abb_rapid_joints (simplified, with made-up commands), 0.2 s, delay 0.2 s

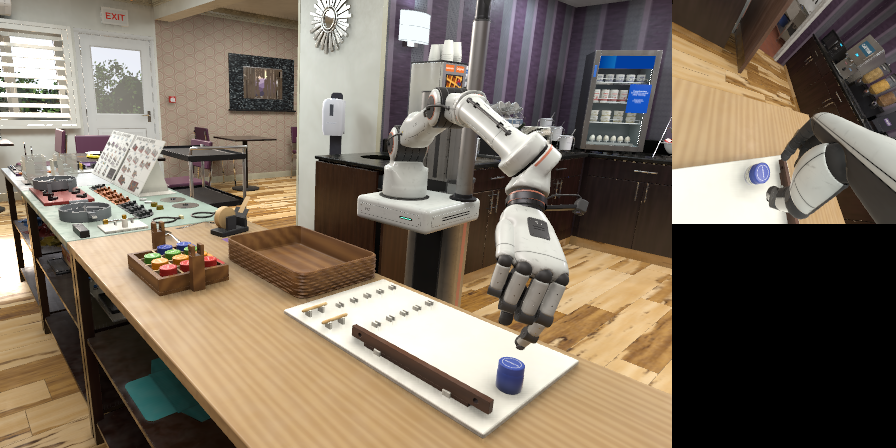R joints -54 64 43 -36 48 6, 613 660 904, 13 -18 -98, 71 70 -3, 32, tips 21 30 177, 22 103 178, 9 62 105, -14 57 94, -30 55 84. Torso joints 545. Base. Camera 1314 938 1248, -68 -69 -25, -72 70 3
MoveAbsJ [-53.6,64.0,43.4,-36.1,47.5,5.9], v10, fine, tool0;
g_MoveTo 31.6;
Set_thumb [21.2,29.6,177.0];
Set_index [21.6,103.2,178.1];
Set_middle [8.8,61.8,105.5];
Set_ring [-13.7,57.3,93.9];
Set_little [-30.4,55.2,84.1];
Set_torso [544.6];
Set_base [0.0,0.0,0.0];

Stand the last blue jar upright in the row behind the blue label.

MoveAbsJ [-53.5,66.5,43.7,-34.7,42.6,7.2], v50, fine, tool0;
Set_thumb [21.3,29.4,177.0];
Set_index [21.4,103.0,178.1];
Set_middle [8.8,61.9,105.7];
Set_little [-29.3,54.6,83.4];
Set_base [0.1,-0.1,0.0];
